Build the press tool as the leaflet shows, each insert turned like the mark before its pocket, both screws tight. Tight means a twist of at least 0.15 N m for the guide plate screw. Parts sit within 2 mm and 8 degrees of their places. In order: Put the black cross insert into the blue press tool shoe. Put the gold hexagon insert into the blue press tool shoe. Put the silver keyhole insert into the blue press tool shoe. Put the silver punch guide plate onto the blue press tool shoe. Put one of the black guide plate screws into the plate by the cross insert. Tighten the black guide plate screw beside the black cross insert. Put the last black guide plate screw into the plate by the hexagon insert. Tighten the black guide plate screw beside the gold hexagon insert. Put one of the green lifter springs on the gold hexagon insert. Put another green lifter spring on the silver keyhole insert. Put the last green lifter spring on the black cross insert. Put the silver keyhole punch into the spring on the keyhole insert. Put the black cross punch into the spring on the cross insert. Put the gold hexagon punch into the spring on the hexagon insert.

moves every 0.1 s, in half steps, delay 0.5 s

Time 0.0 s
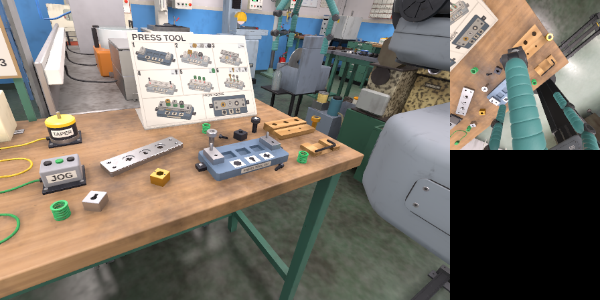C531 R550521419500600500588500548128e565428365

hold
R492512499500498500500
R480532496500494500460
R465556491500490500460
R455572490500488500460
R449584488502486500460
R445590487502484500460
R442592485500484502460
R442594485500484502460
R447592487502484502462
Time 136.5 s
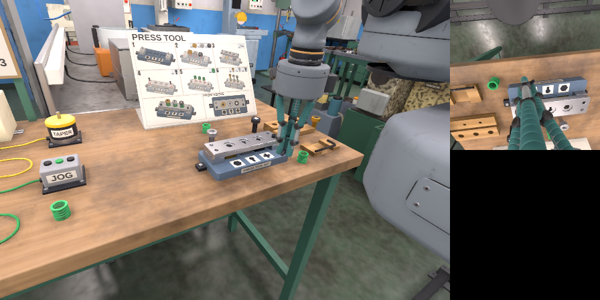C531 R542570372500600501469501405011e543438362

R492498499502454500500
R490496497500446500500
R490496497500442502500
R490496499500436502500
R488494495500422502500e499498490
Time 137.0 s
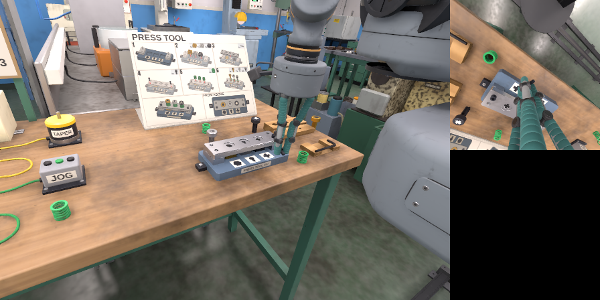C531 R538569371499600502540502408011e541437360

R486494495500408502500e499496486
R483494493500386502500e497496488
R481492492500366502500e493494493
R481492492500368502500e491494493
R483494493500388502500e491500485
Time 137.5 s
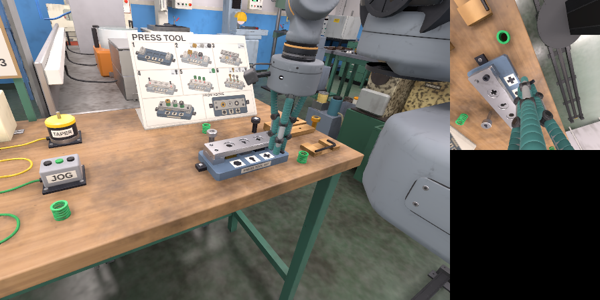C531 R536568370497600502581503442011e540436359

R484494495500398502500e490504473
R485494493500400500500e486506475
R485494493500398500500e484504483
R486494495498398500500e484504495
R486494497498398500500e484498497
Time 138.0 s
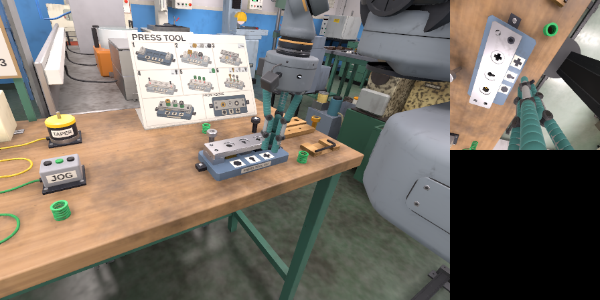C531 R531566368495600498593506536011e539435356

R486494495498398500500e482498496
R484494495498398500500
R484494495498398500500
R486494495498398498500
R486494495498396498500
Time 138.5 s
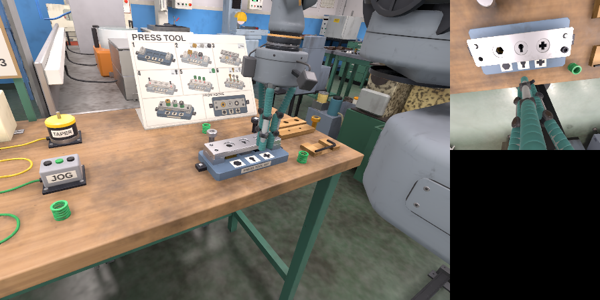C531 R527565367498600494533507594011e536436352

R486494495500398498500
R486494495498402496500
R486494495497412486500
R486496495496422476500
R488498495497438460500
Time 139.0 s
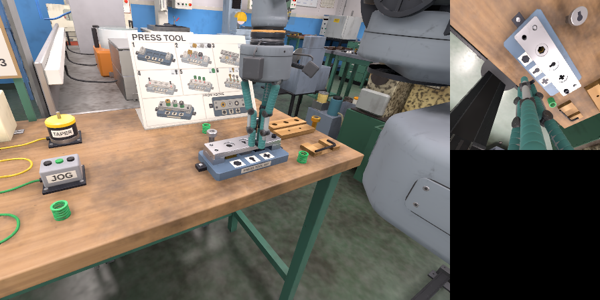C531 R523563366505600493440509580011e530435350

R488498497503450448500
R488498499513458441500
R488496499517460440500
R488496499523456442500
R488498501527450445500
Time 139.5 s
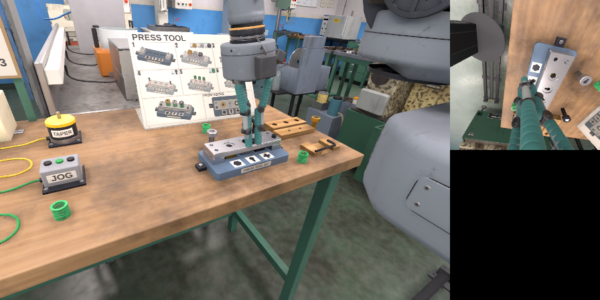C531 R520561365519598499402519505011e522436346

R486500501532444451500
R484500501534440455500
R482498502539438458500
R482498502541438464500
R484504499540446472500
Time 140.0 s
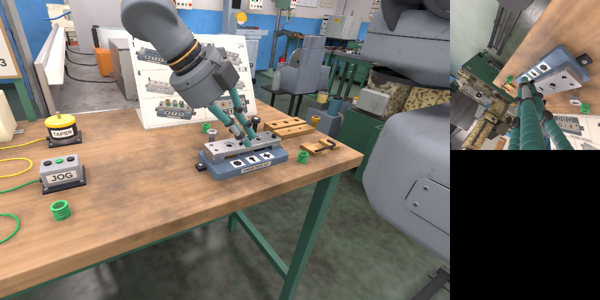C531 R516560365564571530436571470011e490457330

R488510499534456481500
R492512499523470488500
R496512498512482495500
R500508500
R502504502502498500500
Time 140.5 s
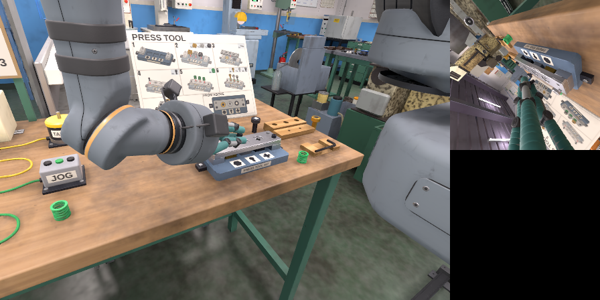C531 R511560365552526581486596478011e475485304

hold
hold
hold
R488502503
R477504510
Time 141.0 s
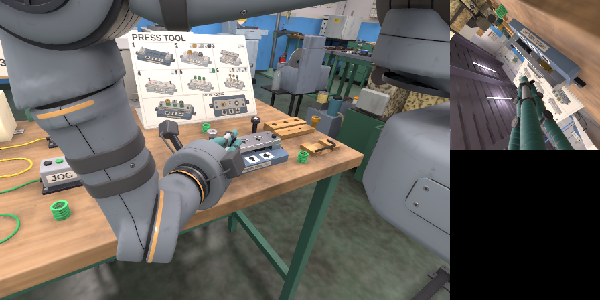C531 R509562365535509593497600492011e475497296

R469508515
R465510515
R471512513
R483512508
R490514505
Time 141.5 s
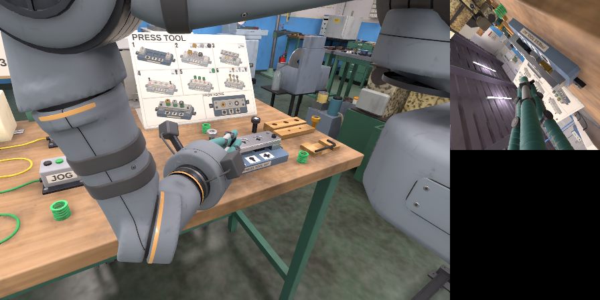C531 R509563366535509593497600492011e475498297

R496514500
R500512500
R500508500
hold
hold
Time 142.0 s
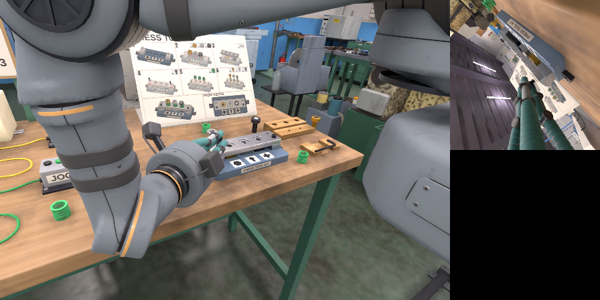C531 R501565369536509593497600492011e475500301

hold
R500500500500500500510
R500500500500500500508
hold
hold
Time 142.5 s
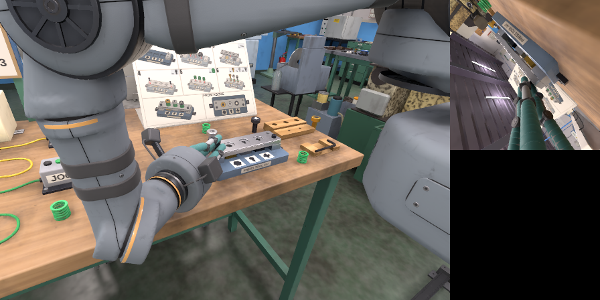C531 R501568369536509593497600492011e475503301

R500500500500500500507
R500498500
R500496500
hold
R500500496
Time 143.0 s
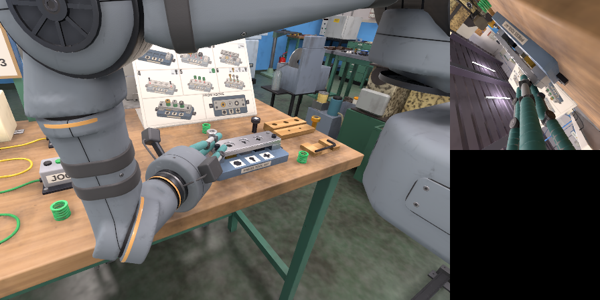C531 R501568369536509593497600492019e475503301

R497500488
R492496483
R493492485498502500500
R495484486492506503500
R497474486486512505500
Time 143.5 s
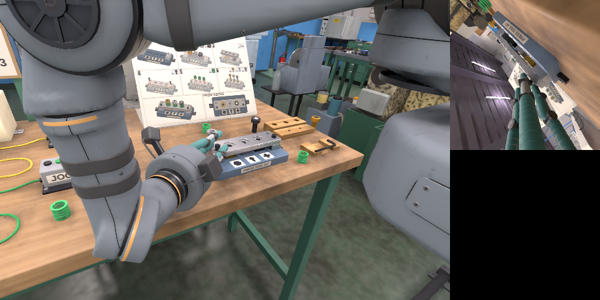C531 R501568369536509593497600492026e475502301

R499468488481520510500
R501464492473530514500
R504466500470540519500
R506476505466548525500
R509486507466554529500
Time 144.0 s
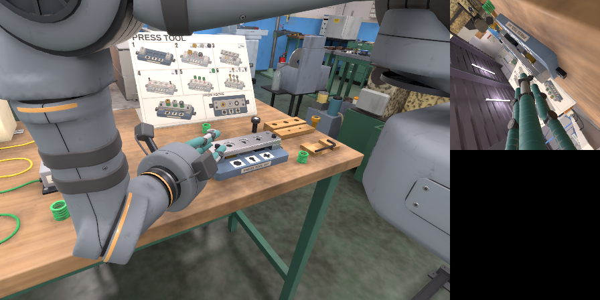C531 R499565365538513592495599488026e475498298

R509494509469558533500
R507498511469558539500
R505502512474554544500
R503504512478550548495
R503506510480544552500e575434560
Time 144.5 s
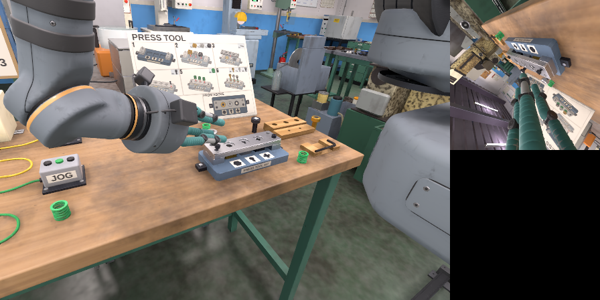C531 R500557364562548562466588467026e480469315

R501508510483536556500
R499508508485532560500
R497508510489530557500
R497510510493526553500
R497512510496522543500
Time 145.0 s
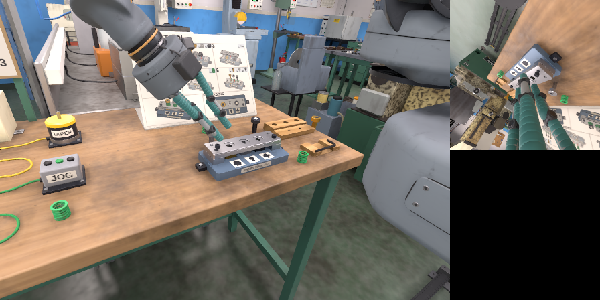C531 R501557367553583516420555476021e497451337

R499510508499516530500
R498508504500510518500
hold
hold
hold
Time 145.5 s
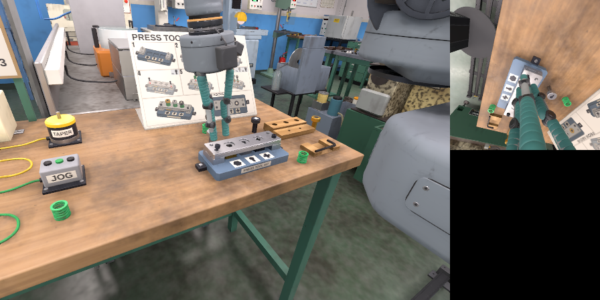C531 R501560369508600500400508497021e517438345

R502516500500484500500
R502530502500470500500
R502530502500466500500
R500522502500464500500
R500514500500464500500
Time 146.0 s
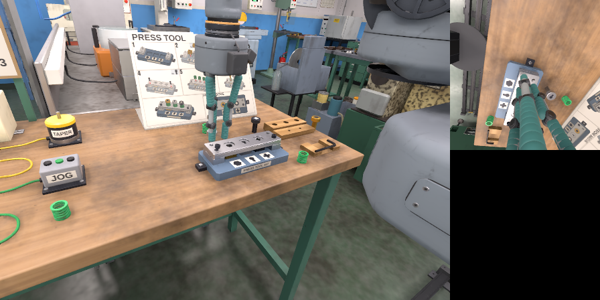C531 R500561370500600500400500501021e520437347

R500508498500468502486
R500504500500482502500
R500502500500494500500
R500500500
hold
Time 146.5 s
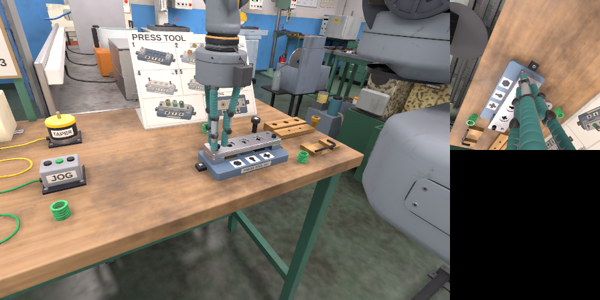C531 R501567370500600500404500474021e518440351

hold
R500500500500508500500
R500500500500550500500
R500500500500594500500
R500500502500616500500
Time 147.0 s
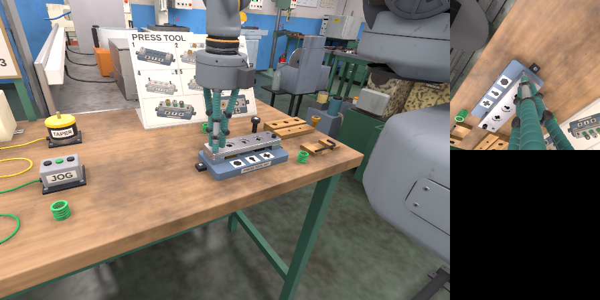C531 R501568370500600500407500462012e518441352

R500500502500618500500e501506484
R500500502500618500500
R500500500500618500500
R500500502500620500500
R500500502500620500500
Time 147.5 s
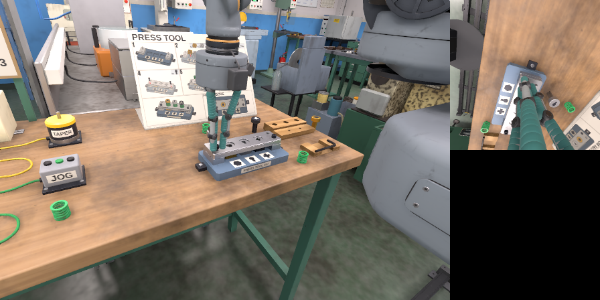C531 R501568370500600500400500510012e517441351

R500500502500620502500
R500500502500618502500
R500500502500618500500
R500500502500618500500
R500500500500618500500
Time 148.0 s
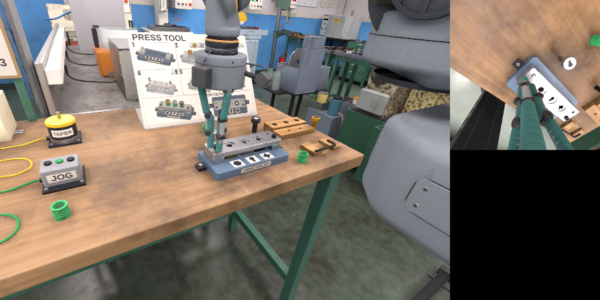C531 R501568370500600500476500597012e517443347

R500500500500618500500e503508484
R500500500500618500500
R500500500502620502500
R500500502502620500500
R500500502500618500500
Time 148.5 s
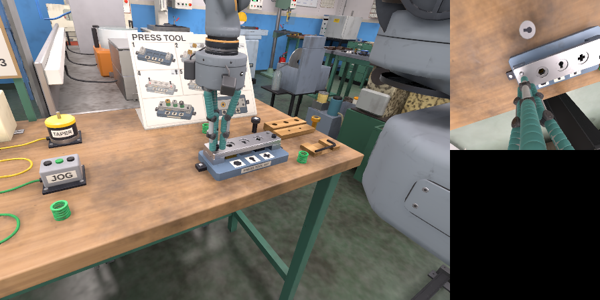C531 R501568370500600500570500572012e518444345

R500500502500620500500
R500500500500620502500
R500500500500618500500
R500500502500618500500
R500500502500618500500
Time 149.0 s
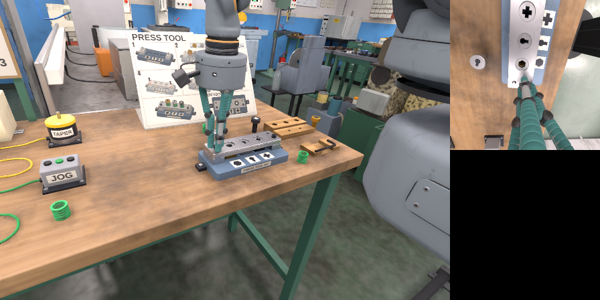C531 R501568370500600500595500468012e518446342

R500500502500618500500
R500500502500618500500e505508486
R500500502500610500510
R500500502500570500507
R500500500
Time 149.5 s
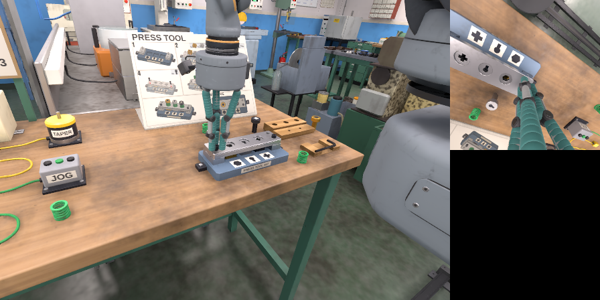C531 R501568370500600500512500401012e519447341

hold
R500500498500490500500
R500500498502450500500
R500500500502406500500
R500500500500384498500
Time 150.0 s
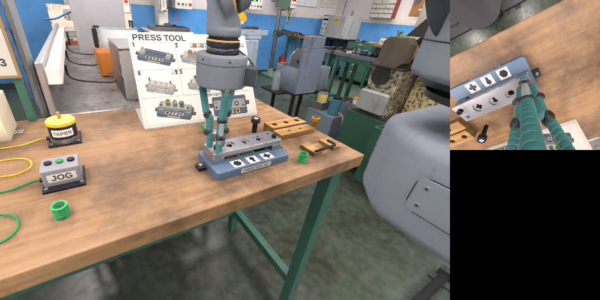C531 R501568370499600500432499427019e520449339

R500500500500382498500
R500500500500382500500
R500500500500382500500
R502500500500380500500
R500500500500380500500e500498502
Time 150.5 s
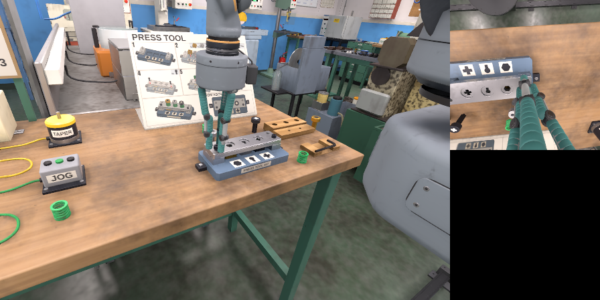C531 R501568370500600500473500404019e520448339

R500500500500382500500
R500498500500382500500
R500500500500380500500
R500502500498382500500
R500500500498382500500
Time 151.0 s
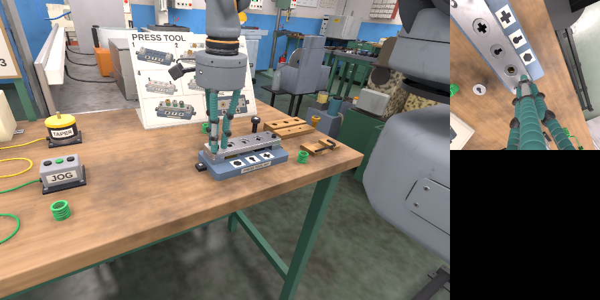C531 R501568370500600500583500444019e519446341

R500498500500382500500
R500500500500382500500
R500500500500382500500
R500500500500382500500
R500500500500382500500
